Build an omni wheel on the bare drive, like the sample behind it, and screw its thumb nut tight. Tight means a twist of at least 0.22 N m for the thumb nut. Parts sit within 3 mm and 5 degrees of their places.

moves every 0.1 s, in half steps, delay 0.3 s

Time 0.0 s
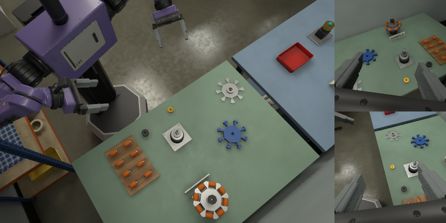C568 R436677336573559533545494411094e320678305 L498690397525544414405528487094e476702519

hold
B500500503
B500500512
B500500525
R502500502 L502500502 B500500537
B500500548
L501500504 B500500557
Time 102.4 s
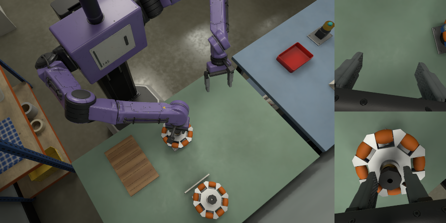C568 R501754327500600500400500504046e423669322 L549739372510588454402500478094e540681481

R500500500500340500500
R500500500500340500500
R500500500500342500500e498502498
R500500500500342500500
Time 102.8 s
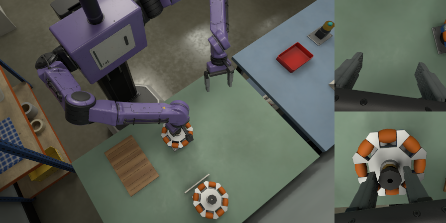C568 R501754327500600500433500426046e422670321 L549739372510588454402500478094e540681481

R500500500500342500500
R500500500500342500500
R500500500500342500500
R498500500502342500500
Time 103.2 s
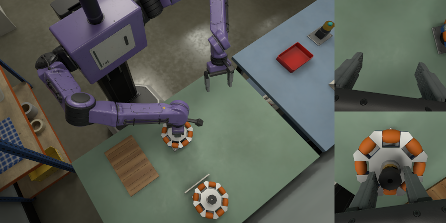C568 R501754327500600500514500401046e422671321 L549739372510588454402500478094e540681481

R498500500500342500500
R498500500500342500500
R500500500500342500500
R500500500500342500500e502498502
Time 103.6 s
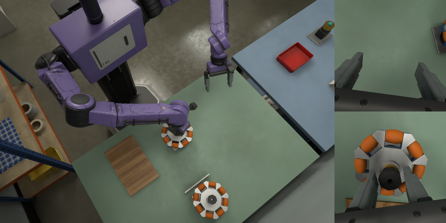C568 R501754327500600500585500447046e422672320 L549739372510588454402500478094e540681481

R500500500500342500500
R500498500500348500500 L500500500
R500500502500390500500
R500500500500436500500
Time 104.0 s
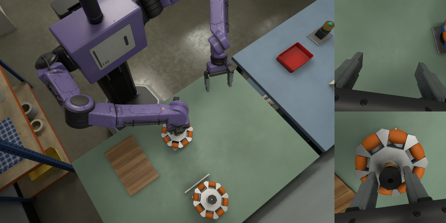C568 R501754327500600500595500532046e421673319 L549739372510588454402500478094e540681481

R500500500
hold
hold
hold
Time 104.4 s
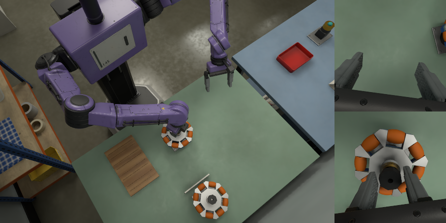C568 R501754327500600500555500584046e421673320 L549739372510588454402500478094e540681481

hold
R500500500500550500475
R500500500500598500500
R500500500500636500500
R500500500500652500500
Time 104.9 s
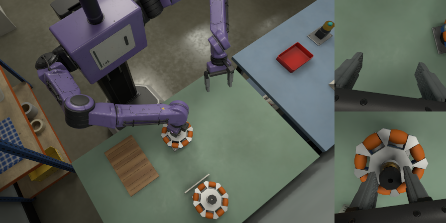C568 R501754327500600500551500586046e421673320 L549739372510588454402500478094e540681481

R500500500500656500500
R500500500500658500500e503494504
R500500500500658500500
R500500500500660500500
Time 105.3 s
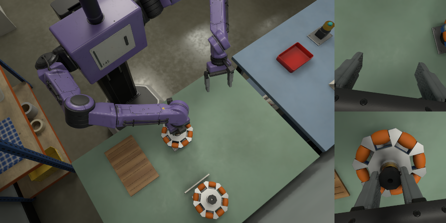C568 R501754327500600500591500541036e421673320 L549739372510588454402500478094e540681481

R500500500500660500500
R500500500500660500500
R500500500500658500500
R500500500500658500500e501494504
